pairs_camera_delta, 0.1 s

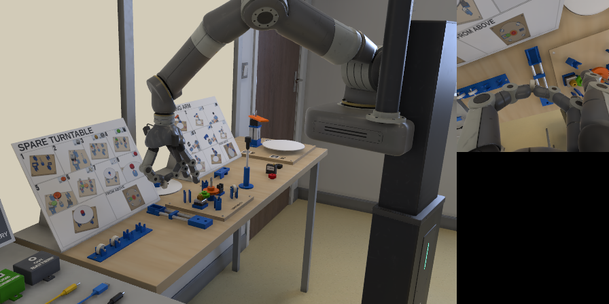R -191 86 1318, -4 97 26, 76 -14 63, 3, tips 0 -15 158, 30 100 175, 0 11 160, -30 95 176. Base. Camera 1356, 3 -96 -27

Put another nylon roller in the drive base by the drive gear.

position x=+23 y=-17 z=+47 rotation rx=+0.6 ry=-20.2 rz=-5.6 grip=-3 thumb thumb_x=+0 thumb_y=+5 thumb_z=-2 index index_x=+0 index_y=+0 index_z=+0 middle middle_x=+0 middle_y=-6 middle_z=-3 ring ring_x=+0 ring_y=+0 ring_z=+0 | base forward=+0 left=+0 turn_left=+0.0
